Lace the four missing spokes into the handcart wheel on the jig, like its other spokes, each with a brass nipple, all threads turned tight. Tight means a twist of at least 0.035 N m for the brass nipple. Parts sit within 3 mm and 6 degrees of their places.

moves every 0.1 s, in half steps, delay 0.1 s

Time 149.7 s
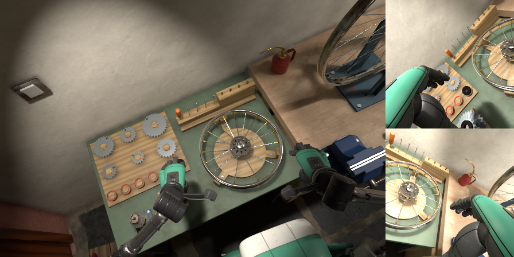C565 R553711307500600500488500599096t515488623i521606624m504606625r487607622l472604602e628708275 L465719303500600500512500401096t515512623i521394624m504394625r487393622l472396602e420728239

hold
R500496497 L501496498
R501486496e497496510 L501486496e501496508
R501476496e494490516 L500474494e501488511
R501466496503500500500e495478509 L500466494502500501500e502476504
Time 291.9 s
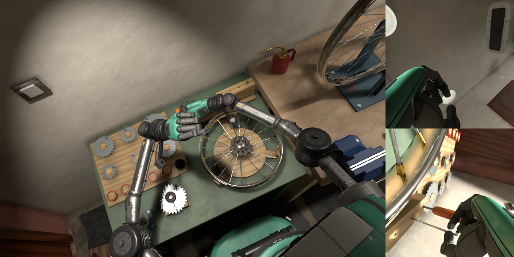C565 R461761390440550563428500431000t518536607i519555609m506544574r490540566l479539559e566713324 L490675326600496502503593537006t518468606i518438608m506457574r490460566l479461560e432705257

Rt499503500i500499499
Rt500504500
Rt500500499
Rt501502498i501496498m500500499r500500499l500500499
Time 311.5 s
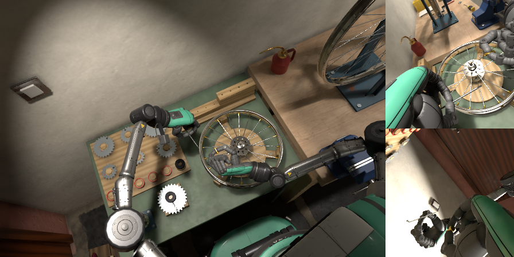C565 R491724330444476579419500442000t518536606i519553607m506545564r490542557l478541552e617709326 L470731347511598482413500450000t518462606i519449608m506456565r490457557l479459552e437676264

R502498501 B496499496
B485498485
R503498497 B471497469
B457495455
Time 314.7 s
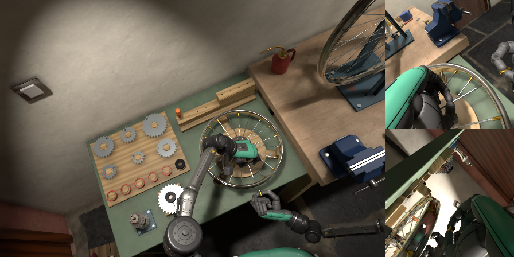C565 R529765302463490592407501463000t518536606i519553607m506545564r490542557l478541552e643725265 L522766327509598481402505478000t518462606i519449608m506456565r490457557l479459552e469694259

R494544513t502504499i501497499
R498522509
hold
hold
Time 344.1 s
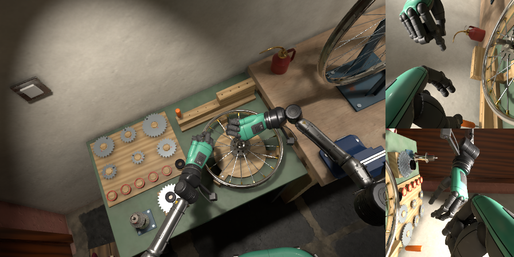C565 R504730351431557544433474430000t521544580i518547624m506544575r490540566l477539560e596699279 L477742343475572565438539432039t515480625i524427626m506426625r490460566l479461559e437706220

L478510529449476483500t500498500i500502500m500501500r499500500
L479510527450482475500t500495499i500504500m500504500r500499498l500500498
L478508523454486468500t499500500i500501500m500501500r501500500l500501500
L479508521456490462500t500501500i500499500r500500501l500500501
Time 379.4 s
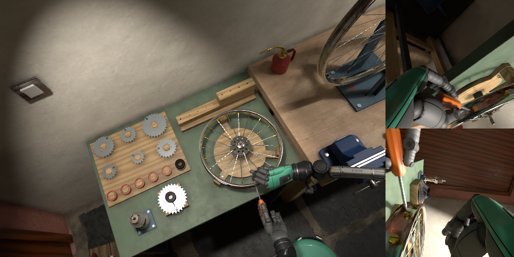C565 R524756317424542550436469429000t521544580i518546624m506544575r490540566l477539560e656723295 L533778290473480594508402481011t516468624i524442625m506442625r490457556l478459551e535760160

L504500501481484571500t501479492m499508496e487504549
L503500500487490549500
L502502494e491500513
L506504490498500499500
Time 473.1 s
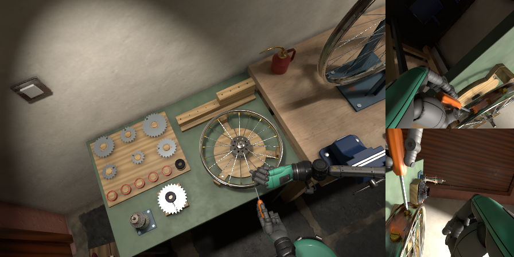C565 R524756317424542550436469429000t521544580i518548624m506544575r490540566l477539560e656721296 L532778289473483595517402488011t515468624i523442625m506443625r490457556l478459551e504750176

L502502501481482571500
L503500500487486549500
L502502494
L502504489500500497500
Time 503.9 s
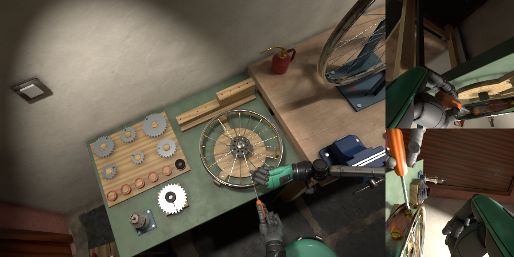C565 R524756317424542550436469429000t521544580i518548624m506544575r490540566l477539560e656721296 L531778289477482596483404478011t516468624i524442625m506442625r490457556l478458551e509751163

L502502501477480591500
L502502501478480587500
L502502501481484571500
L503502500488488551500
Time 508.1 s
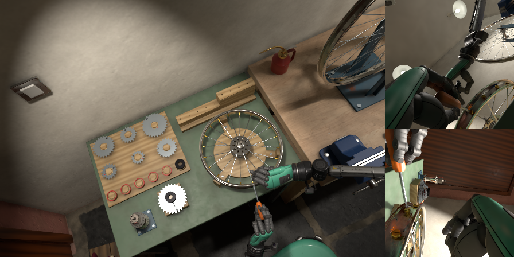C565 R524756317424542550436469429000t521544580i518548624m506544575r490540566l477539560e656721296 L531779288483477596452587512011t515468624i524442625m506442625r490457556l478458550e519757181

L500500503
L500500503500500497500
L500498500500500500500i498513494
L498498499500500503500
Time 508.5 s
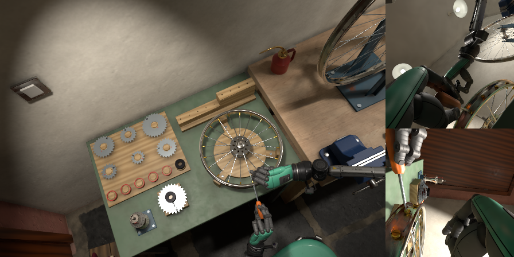C565 R524756317424542550436469429000t521544580i518548624m506544575r490540566l477539560e656721296 L530779288484478596454588512011t515468624i523442625m507442625r490457556l478458550e519757182

L498498499499498504500
hold
L500498500500500500500
L500500503
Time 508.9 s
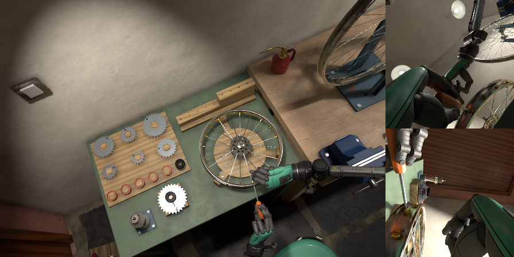C565 R524756317424542550436469429000t521544580i518548624m506544575r490540566l477539560e656721296 L530779288483478596452587511011t515468624i523442625m507442625r490457556l478458550e519756181

hold
hold
L499498502499500504500
L500498503498498511500
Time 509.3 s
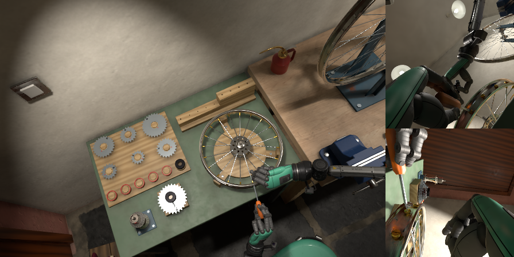C565 R524756317424542550436469429000t521544580i518548624m506544575r490540566l477539560e656721296 L530779289484478596451587512012t515468624i523442625m507442625r490457556l478458550e519756182

L500498503496496517500
L500500500495496522500
L499500502497496516500
hold
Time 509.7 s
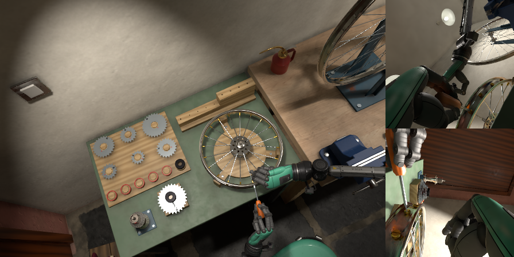C565 R524756317424542550436469429000t521544580i518548624m506544575r490540566l477539560e656721296 L530779289484479596440580508012t515468624i523442625m507442625r490457556l478458550e516756180

L500498500
Li498512495
hold
hold
L500498500494496519500
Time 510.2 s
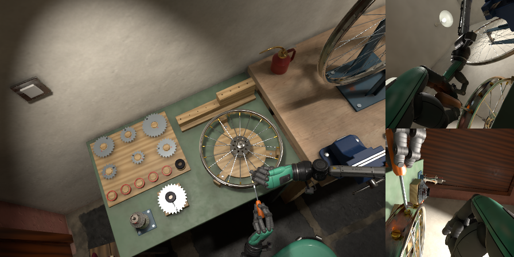C565 R524756317424542550436469429000t521544580i518548624m506544575r490540566l477539560e656721296 L530778289484479596439579507012t515468624i523441625m507442625r490457556l478458550e516756179

L502498501490490542500
L503498503485484564500e454480458
L504498501481478581500
L504496501478478590500
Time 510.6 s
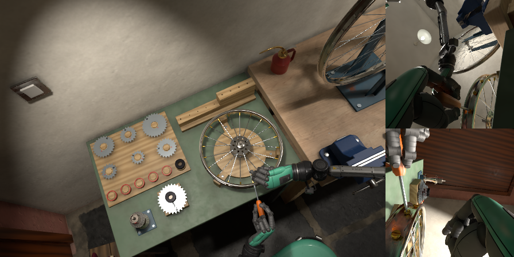C565 R524756317424542550436469429000t521544580i518548624m506544575r490540566l477539560e656721296 L531778289482481596415553495012t516468624i523441625m507442625r490457556l478458550e510753173

L502496501476480593500
L500498500476480593500t501479492
L500500500477482591500
L500500500477482591500
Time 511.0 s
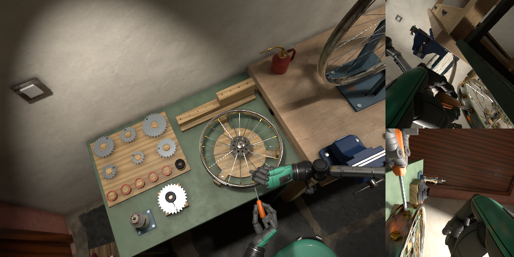C565 R524755317424542550436469429000t521544580i518548624m506544575r490540566l477539560e656721296 L531778289479483596403493478012t516468624i523441625m507442625r490457556l478458550e503748162

L500500500477480591500
L500500500476480593500
L500500500474480591500e510510519
L500502500476480590500
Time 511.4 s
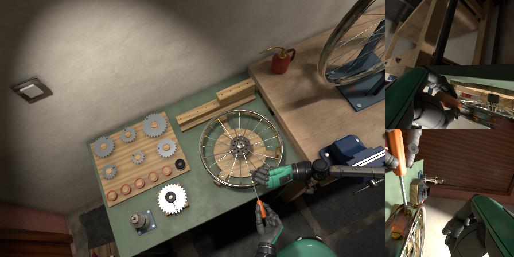C565 R524756317424542550436469429000t521544580i518548624m506544575r490540566l477539560e656721296 L531778289477484596442423473011t516468624i523441625m507442625r490457556l478458550e502747160

L500502500477480591500
L500502500477480591500
L500502500476480590500
L500502500477480591500
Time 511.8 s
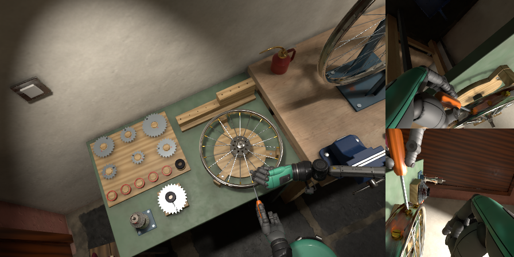C565 R524756317424542550436469429000t521544580i518548624m506544575r490540566l477539560e656721296 L531778289475483595508402485011t516468624i523441625m507442625r490457556l478458550e508751167

L502502501480480588500
L502502501483482572500
L503502500488488551500
L502502494495494522500
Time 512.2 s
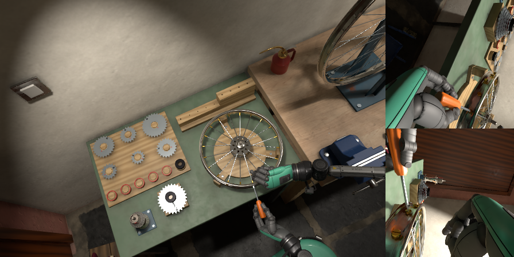C565 R524756317424542550436469429000t521544580i518548624m506544575r490540566l477539560e656721296 L531778289473481594563422502012t515468624i523441625m507442625r490457556l478458550e516756178

L503504490498498499500t501480493i499512496
L502504489502500489500
L502504491503502487500
L501502496507506480500
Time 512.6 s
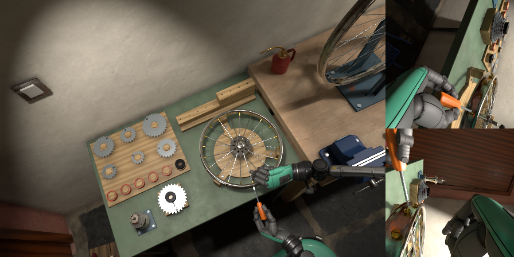C565 R524756317424542550436469429000t521544580i518548624m506544575r490540566l477539560e656721296 L531778287472481594563423504011t514467624i524442625m507441625r490457556l478458550e517756178

L500502497509508465500m499509496
L500500497515512439500
L501498498521518415500
L500498500524520405500
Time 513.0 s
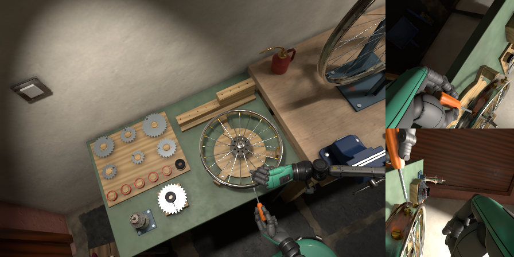C565 R524756317424542550436469429000t521544580i518548624m506544575r490540566l477539560e656721296 L531779287472482594540409495011t514467624i525442625m506441625r490457556l478458550e514755173

L498498499524522402500
L498498499524522402500
L500498500524522402500
L500500500524522402500
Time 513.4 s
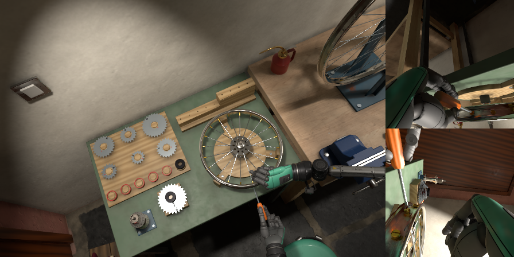C565 R524756317424542550436469429000t521544580i518548624m506544575r490540566l477539560e656721296 L532779287475485596459412475011t514467624i525442625m506441625r490457556l478458550e504748162

L497500500524522402500
L497500500527520402500t504480493
L497500500527520402500
L498500499525520403500e512516529
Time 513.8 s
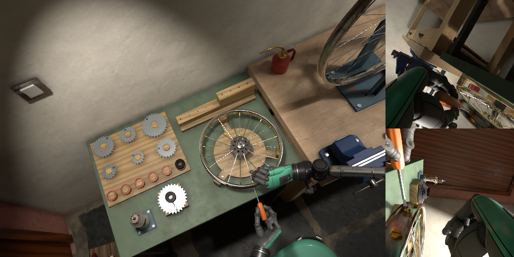C565 R524756317424542550436469429000t521544580i518548624m506544575r490540566l477539560e656721296 L532779287478485596412460474011t514467624i525442625m506441625r490457556l478458550e503746157

L497500500525520403500
L496500502525522403500
L497500500525524403500
L497500500525524403500
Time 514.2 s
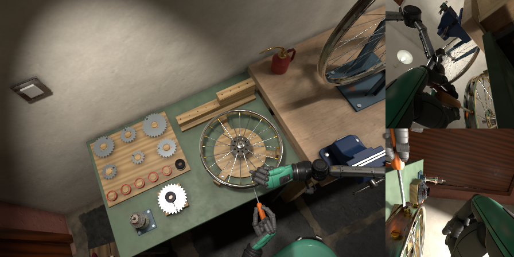C565 R524756317424542550436469429000t521544580i518548624m506544575r490540566l477539560e656721296 L531779287482482597410543491011t515467624i525442625m506441625r490457556l478458550e507751165

L499500502523522409500
L502500501517516438500
L503500503509508468500
L500498503503502487500
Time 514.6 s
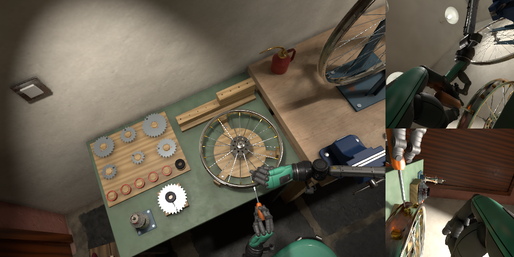C565 R524756317424542550436469429000t521544580i518548624m506544575r490540566l477539560e656721296 L531779287484478596447584510011t515467624i525442625m506441625r490457556l478458550e518756178

hold
hold
hold
L502502501504498498500
L502502504508498494500t505480493i497512495m499510495
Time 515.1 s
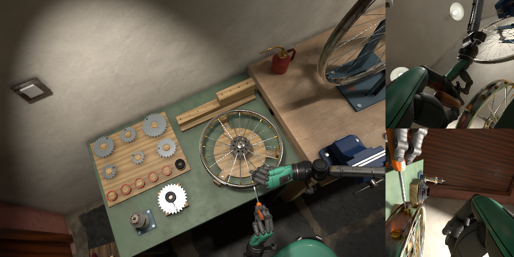C565 R524756317424542550436469429000t521544580i518548624m506544575r490540566l477539560e656721296 L531779287484478596450586511011t515467624i525442625m506441625r490457556l478458550e519757180

L502500504505498494500
hold
L500500500t503480493m500508496
hold
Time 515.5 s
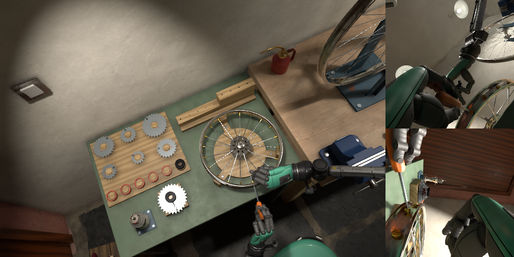C565 R524756317424542550436469429000t521544580i518548624m506544575r490540566l477539560e656721296 L531779288482475595452587514011t516468624i524442625m506443625r490457556l478458550e522757183

hold
L500498500496500502500
L500496500492500503500
hold
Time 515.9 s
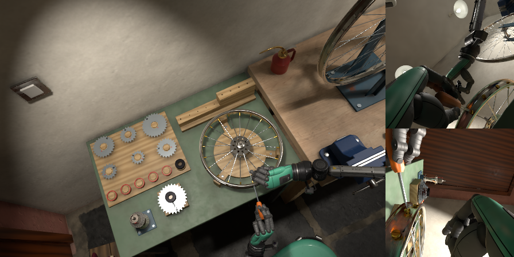C565 R524756317424542550436469429000t521544580i518548624m506544575r490540566l477539560e656721296 L531779288482476595452587512011t516468624i524442625m506443625r490457556l478458550e521757182

hold
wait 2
L500498500
L500498500501500498500
Lt501480493m500507497
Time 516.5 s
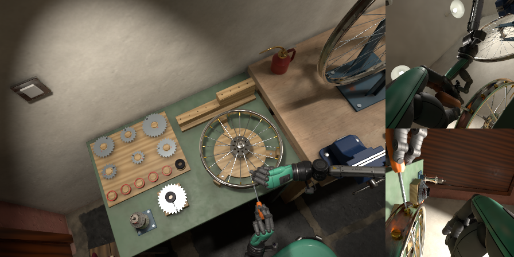C565 R524756317424542550436469429000t521544580i518548624m506544575r490540566l477539560e656721296 L531779288482478596451587510011t516468624i524442625m506443625r490457556l478458550e520757180

hold
hold
L497500500500500497500
L496500502
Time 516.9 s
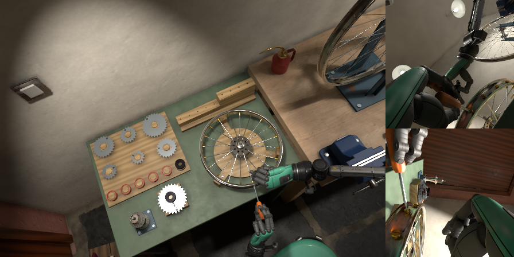C565 R524756317424542550436469429000t521544580i518548624m506544575r490540566l477539560e656721296 L531779288482478596452587511011t516468624i524442625m506442625r490457556l478458550e520757180

hold
L499498502
hold
hold
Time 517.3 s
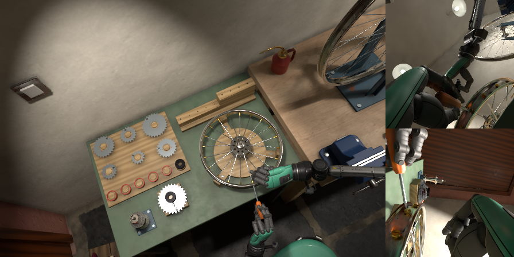C565 R524756317424542550436469429000t521544580i518548624m506544575r490540566l477539560e656721296 L530779288482478596453587511011t516468624i524442625m506442625r490457556l478458550e521757181

L500500503
hold
hold
L497498503500500503500
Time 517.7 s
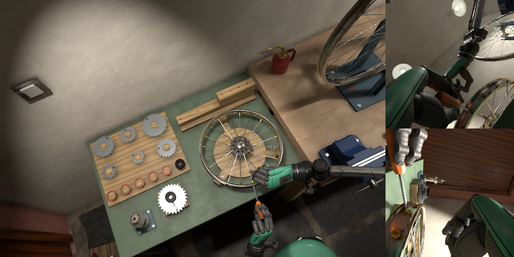C565 R524756317424542550436469429000t521544580i518548624m506544575r490540566l477539560e656721296 L530779289482478596453587511011t515468624i524442625m506442625r490457556l478458550e521757181

L497498503499500504500
L499496502499500504500
L500498503
hold
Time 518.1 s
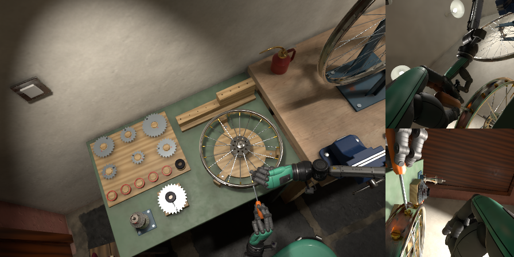C565 R524756317424542550436469429000t521544580i518548624m506544575r490540566l477539560e656721296 L530779289482478596451586511011t515468624i524442625m506442625r490457556l478458550e520757181

L499498504498496511500
L499498504495494525500
L499498504496496520500
hold
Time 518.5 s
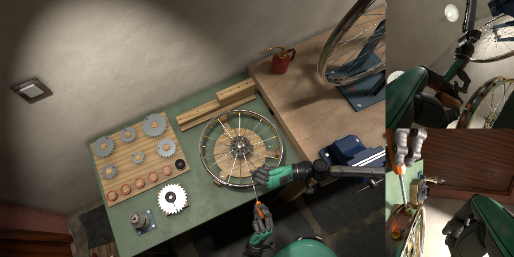C565 R524755317424542550436469429000t521544580i518548624m506544575r490540566l477539560e656721296 L530779289482478596443582508011t515468624i524442625m506442625r490457556l478458550e518757179

hold
L500498503501502493500
L500498500503502484500
L500498500504504483500
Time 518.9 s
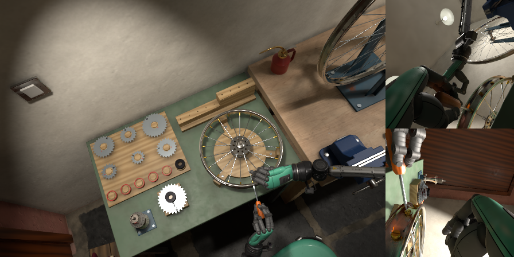C565 R524755317424542550436469429000t521544580i518548624m506544575r490540566l477539560e656721296 L530779289482479596442581507011t515468624i524442625m506442625r490457556l478458550e518756179

L500500500503504484500
L500500500502502489500
hold
hold
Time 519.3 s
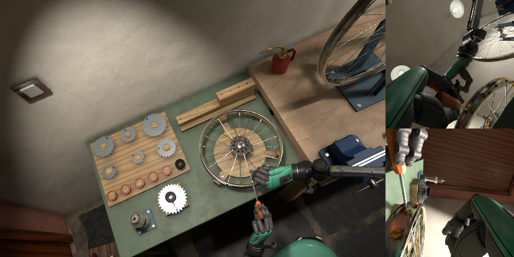C565 R524756317424542550436469429000t521544580i518548624m506544575r490540566l477539560e656721296 L530779289482478596451586510011t515468624i524442625m506442625r490457556l478458550e520757181

hold
L503500500500498503500
L503500500502498504500
L503500500502500501500
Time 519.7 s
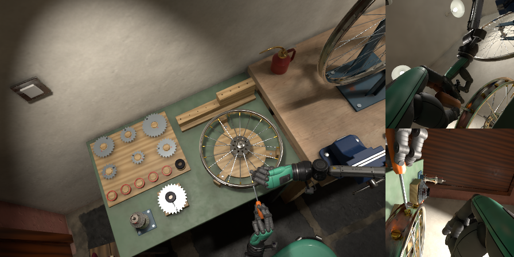C565 R524756317424542550436469429000t521544580i518548624m506544575r490540566l477539560e656721296 L530779288481478596451586510011t515468624i524442625m506442625r490457556l478458550e521757181

L500498500501500498500
L499498502500500497500
hold
L500500503
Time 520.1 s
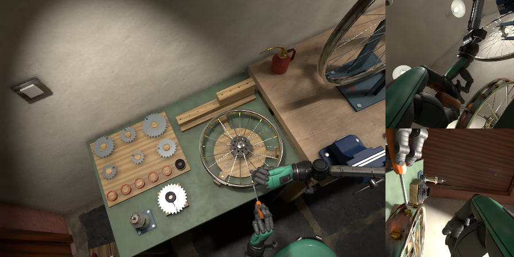C565 R524756317424542550436469429000t521544580i518548624m506544575r490540566l477539560e656721296 L530778289481477596451587511011t515468624i524442625m506442625r490457556l478458550e521757181

hold
L500498503500500503500
hold
L497498503499498504500
L497498503499498504500
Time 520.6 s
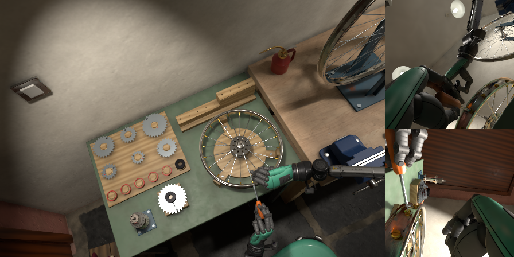C565 R524756317424542550436469429000t521544580i518548624m506544575r490540566l477539560e656721296 L530778289482477596451586511011t515468624i524442625m506442625r490457556l478458550e521757181

L499498504499500502500
hold
L499498504498498511500
L498498506496494526500
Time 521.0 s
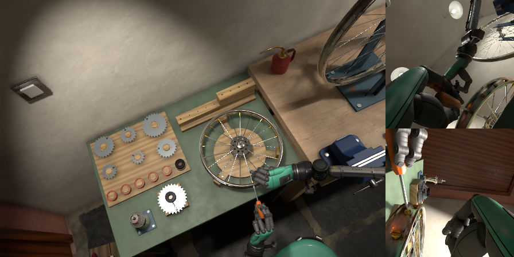C565 R524755317424542550436469429000t521544580i518548624m506544575r490540566l477539560e656721296 L530778289482478596449586510011t515468624i524442625m506442625r490457556l478458550e520757181

L498498506496496520500
hold
hold
L500498503501500493500
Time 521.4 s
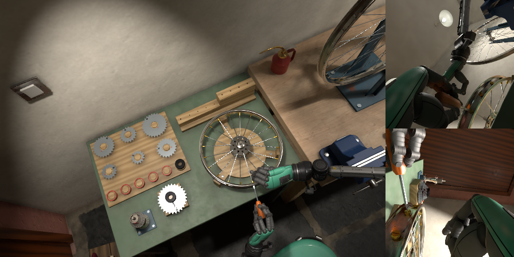C565 R524755317424542550436469429000t521544580i518548624m506544575r490540566l477539560e656721296 L530779289482478596439579507011t515468624i524442625m506442625r490457556l478458550e518756179

L500498500505502485500
L500498500504504483500
L501498498503504484500
L501500498502502489500
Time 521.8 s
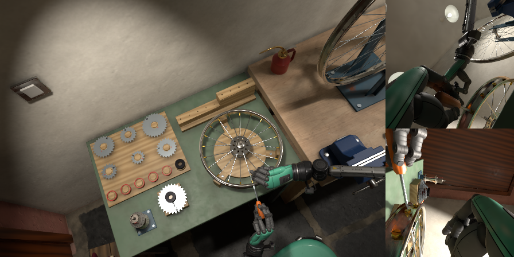C565 R524756317424542550436469429000t521544580i518548624m506544575r490540566l477539560e656721296 L530778289482477596444583509011t515468624i524442625m506442625r490457556l478458550e520757180

hold
hold
L498500499
hold
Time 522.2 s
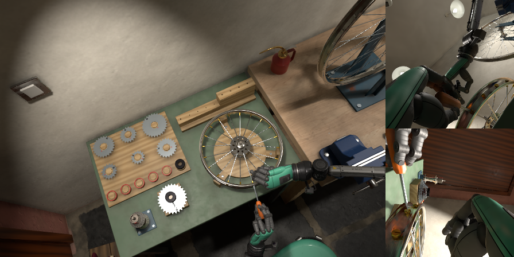C565 R524756317424542550436469429000t521544580i518548624m506544575r490540566l477539560e656721296 L530778288481477596450586511011t515468624i524442625m506442625r490457556l478458550e521757181

hold
L500500500
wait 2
L500500500500502497500
hold
L502498501500500497500
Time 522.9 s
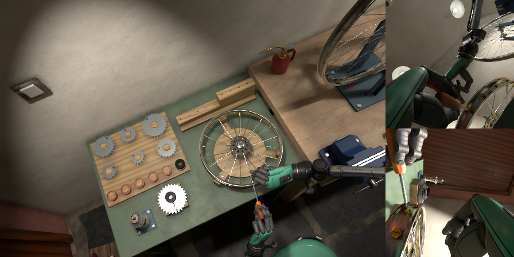C565 R524756317424542550436469429000t521544580i518548624m506544575r490540566l477539560e656721296 L530779288482478596451586511011t515468624i524442625m506442625r490457556l478458550e521757181

L502498501501500496500
hold
hold
L500498503
